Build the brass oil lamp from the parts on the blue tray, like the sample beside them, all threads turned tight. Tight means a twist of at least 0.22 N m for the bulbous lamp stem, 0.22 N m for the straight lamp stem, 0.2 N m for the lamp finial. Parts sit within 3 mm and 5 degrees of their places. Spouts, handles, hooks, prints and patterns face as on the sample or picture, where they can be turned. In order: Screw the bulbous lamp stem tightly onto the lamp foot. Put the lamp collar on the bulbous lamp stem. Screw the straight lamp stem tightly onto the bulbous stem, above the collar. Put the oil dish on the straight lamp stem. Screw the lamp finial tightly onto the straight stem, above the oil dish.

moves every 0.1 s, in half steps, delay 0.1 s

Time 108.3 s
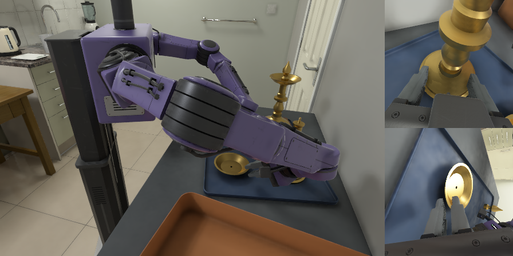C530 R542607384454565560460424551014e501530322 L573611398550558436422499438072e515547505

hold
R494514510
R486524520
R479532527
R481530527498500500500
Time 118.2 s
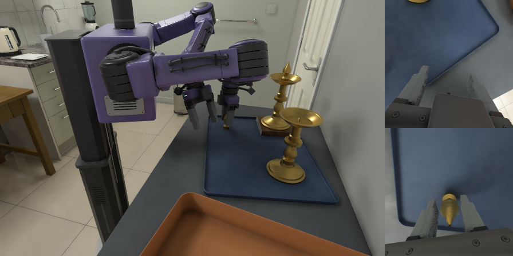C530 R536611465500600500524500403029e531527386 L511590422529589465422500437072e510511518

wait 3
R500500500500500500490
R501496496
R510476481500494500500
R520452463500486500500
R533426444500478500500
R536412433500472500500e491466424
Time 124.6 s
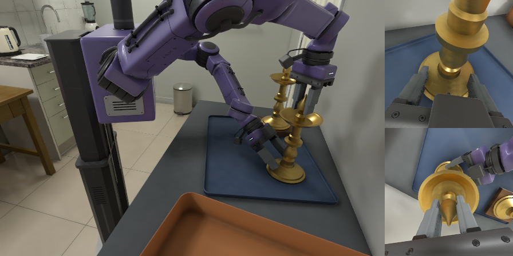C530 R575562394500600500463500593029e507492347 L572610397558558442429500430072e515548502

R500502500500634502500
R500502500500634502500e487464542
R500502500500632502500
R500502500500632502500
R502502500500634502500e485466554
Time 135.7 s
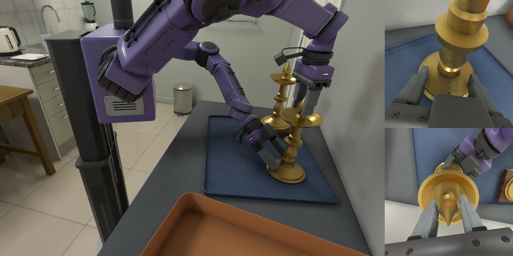C530 R575562394500600500476500597039e506490350 L572610397558558442429500430072e515548502

R502502500500370500500
R502502500500368500500e513540475
R502502500500368500500
R502502500500368500500
R502502500500370500500e512538481
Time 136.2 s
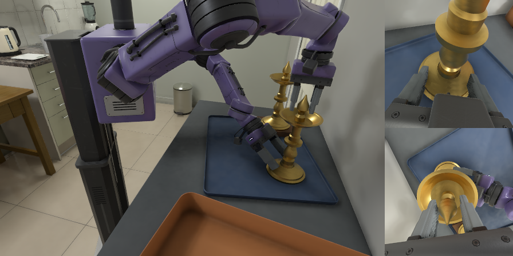C530 R575562394500600500404500528039e509499343 L572610397558558442429500430072e515548502

R502502500500370500500
R504502499500370500500
R504502499500368500500
R504502499500368500500e508536488
R502502500500368500500
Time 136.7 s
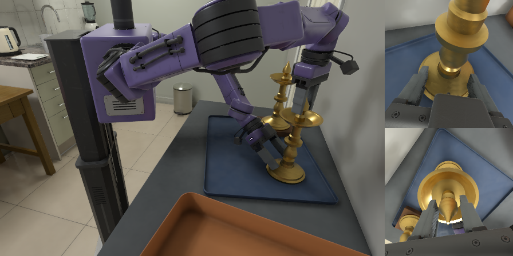C530 R575562395500600500427500431039e511507340 L572610397558558442429500430072e515548502

R502502500500370500500
R502502500500370500500e508534492
R503502497500368500500
R503502497500368500500
R504502499500368502500
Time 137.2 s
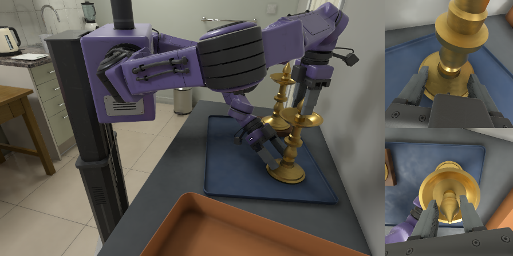C530 R575562395500600500534500406039e513516338 L572610397558558442429500430072e515548502

R502502500500394502500
R502502500500438500500
R502502500502478500500
hold
R504502499500500502483
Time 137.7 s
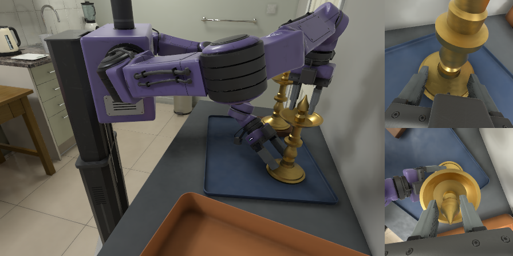C530 R574562395500600500580500440039e514518337 L572610397558558442429500430072e515548502

Re502506502
R502502502500500500500
R500502502
R500502502500526500500
R500502502500570500490
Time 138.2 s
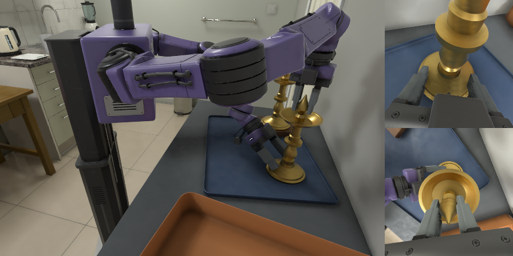C530 R575562394500600500580500440029e514519337 L572610397558558442429500430072e515548502

R500502502500610500500
R500502502500628500500e492474502
R500502502500632502500
R500502502500632502500
R500502502500634502500
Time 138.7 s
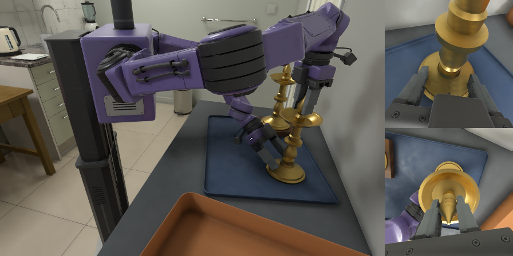C530 R575562394500600500516500401029e513514338 L572610397558558442429500430072e515548502

R500502500500634502500e492468508
R500502500500634502500
R500502500500634502500e492472508
R500502500500634502500
R500502500500634502500
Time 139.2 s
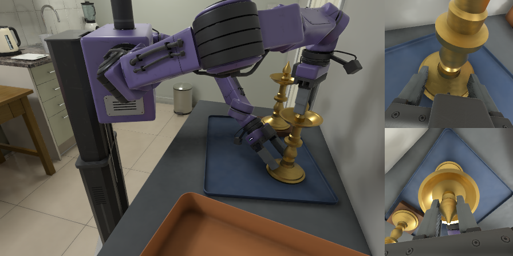C530 R575562394500600500423500437029e511506340 L572610397558558442429500430072e515548502

R500502500500634502500e489464517
R500502500500634502500
R500502500500634502500
R500502500500634502500e489462523
R500502500500632502500
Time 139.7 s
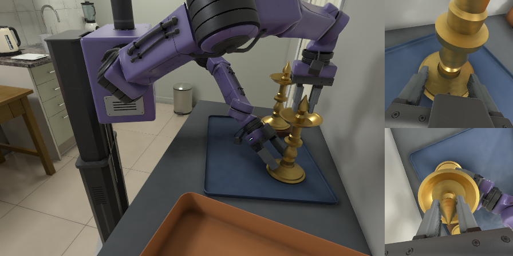C530 R575562394501600500406500535029e509498343 L572610397558558442429500430072e515548502

R500502500500632502500
R498502500500634502500e487458534
R498502500500634502500
R498502500500634502500e488462538
R498502500500634502500
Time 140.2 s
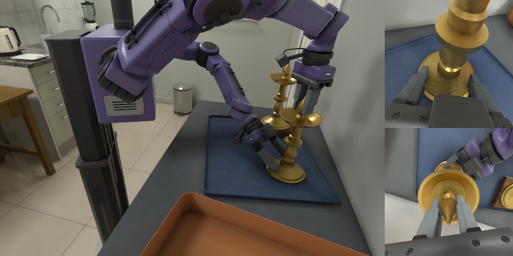C530 R575562394501600500483500599029e506489350 L572610397558558442429500430072e515548502

R498502500500634502500
R498502500500634502500e485464552
R498500500500634502500
R498500500500634502500
R498500500500634502500e487472560
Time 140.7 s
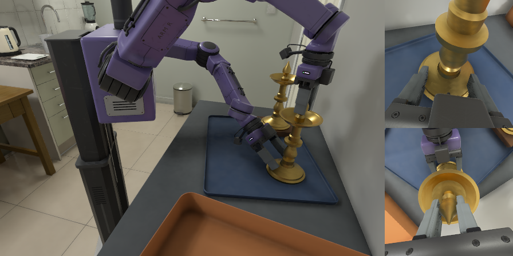C530 R575562394500600500577500564029e503481361 L572610397558558442429500430072e515548502

R500500500500634502500
R500500500498634502500
R500500500498634502500e488482566
R500500500498608502500
R500500500498564500500
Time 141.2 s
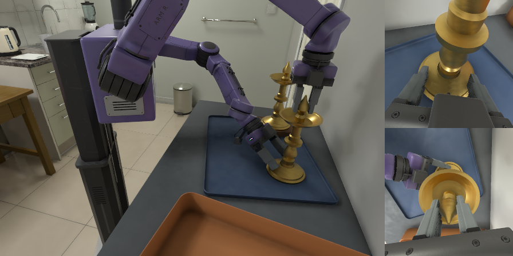C530 R575562394500600501594500465029e500475375 L572610397558558442429500430072e515548502

hold
hold
R500500500500502500500
hold
R500500500500502500510
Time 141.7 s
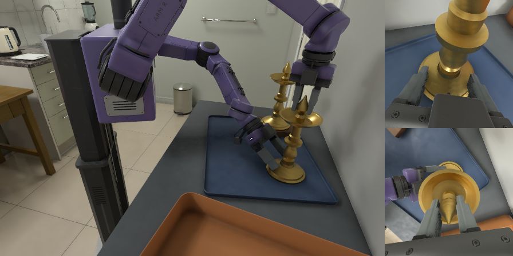C530 R575562394500600500581500441029e499475379 L572610397557558442429500430072e515548502

hold
hold
hold
R504502499500474500500
R504502499500430500500
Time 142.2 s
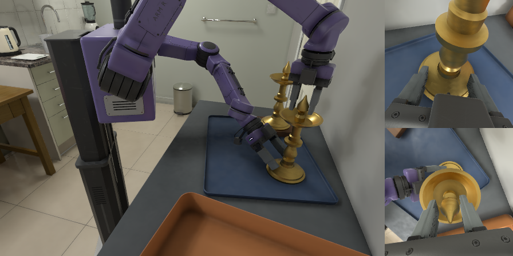C530 R574562395500600500582500443039e499475379 L572610397558558442429500430072e515548502

R504502499500392500500e510514444
R503502497500374500500
R503502497500370500500
R502502500500368500500e515524437
R502502500500368500500
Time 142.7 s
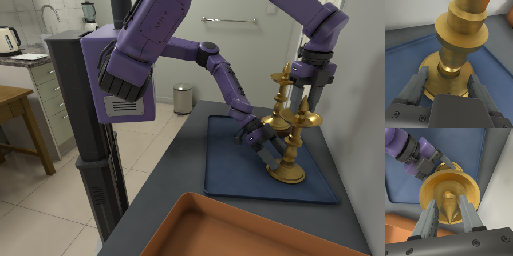C530 R575562394500600500597500524039e501477369 L572610397558558442429500430072e515548502

R502502500500368500500
R502502500500370500500e517536445
R502502500500370500500
R504502499500370502500
R504502499500368500500e515542458
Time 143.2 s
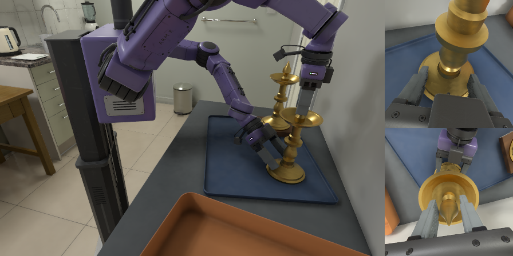C530 R574562395500600500528500596039e504484355 L572610397557558442429500430072e515548502

R504502499500368500500
R502502500500370500500
R502502500500370500500e513540466
R502502500500370500500
R502502498500368500500
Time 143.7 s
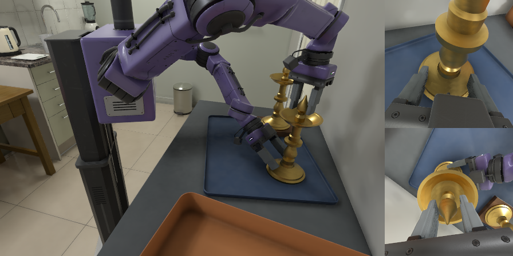C530 R575562395500600500431500572039e507493347 L572610397558558442429500430072e515548502

R503502497500368500500e513540477
R504502499500370500500
R502502500500370500500
R502502500500370500500e511538485
R502502500500368500500
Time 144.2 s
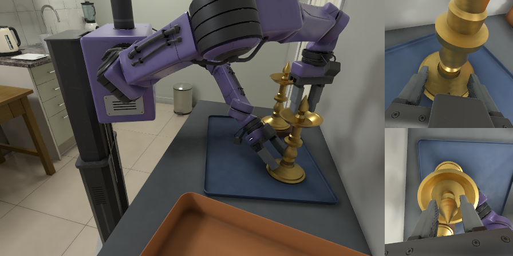C530 R574562395500600500406500466039e510504341 L572610397558558442429500430072e515548502

R504502499500368500500
R504502499500368500500
R502502500500370500500e510536490
R502502500500370500500
R502502500500370500500
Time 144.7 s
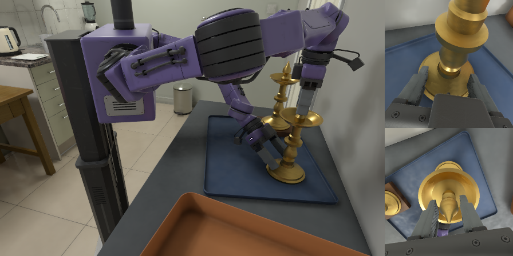C530 R574562395500600500472500404039e512510339 L572610397558558442429500430072e515548502

R504502499500368500500
R502504500500368500500e507532494
R502504500500368502500
R503502497500394502500
R504502499500438500500
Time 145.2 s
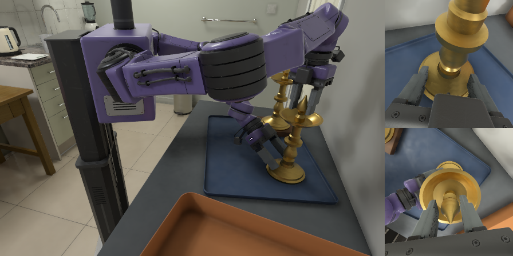C530 R574562395500600500569500427039e514517337 L572610397558558442429500430072e515548502

hold
R502502500
R503500497502502502483
hold
R504502499500500500500
